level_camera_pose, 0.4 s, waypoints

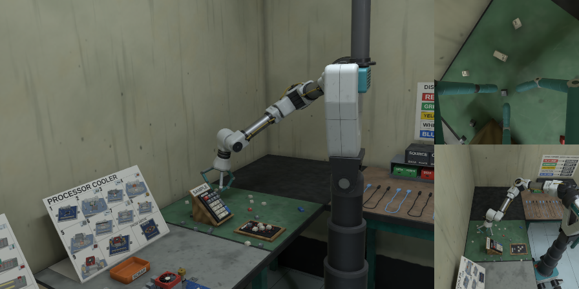R -48 692 1780, -24 97 9, 88 25 -40, 40, tips 0 -27 168, 23 14 168, -22 13 168. Base. Camera 724, -1 24 97, 100 6 0
R488673695476597509588525460040t500500500i500500500m500500500 B500500500

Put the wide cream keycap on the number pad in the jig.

R476678715469594512588533465040
